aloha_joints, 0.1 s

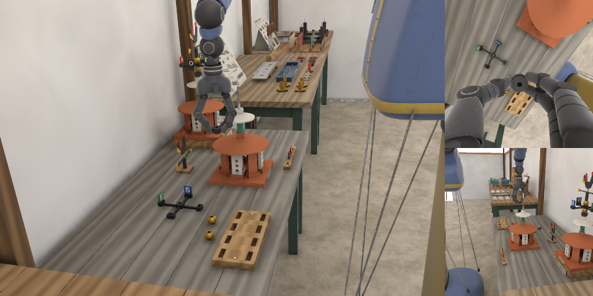R joints 106 28 -124 120 -60 -1 -23, 631 -104 297, 1 1 -100, -94 -34 -2, 24, tips 0 -25 176, 15 21 177, -15 22 178. Torso joints 841. Base. Camera 327 1248 784, 19 -91 -38, -98 -18 -6
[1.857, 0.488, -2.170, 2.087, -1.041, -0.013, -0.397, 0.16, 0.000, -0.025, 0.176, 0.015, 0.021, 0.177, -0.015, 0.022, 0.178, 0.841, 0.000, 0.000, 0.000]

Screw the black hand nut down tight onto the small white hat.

[1.928, 0.573, -2.184, 2.133, -1.064, 0.041, -0.598, 0.06, 0.000, -0.012, 0.172, 0.015, 0.013, 0.175, -0.015, 0.010, 0.174, 0.841, 0.000, 0.000, 0.000]
